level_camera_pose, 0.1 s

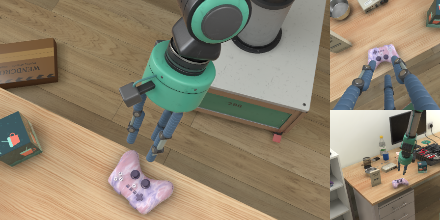R -37 632 192, -32 88 -35, -94 -24 26, 42. Camera 794, -1 93 37, 100 1 0
R491658298468588465406476526042

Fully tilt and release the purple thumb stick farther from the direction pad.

R493656300469589466406477526070
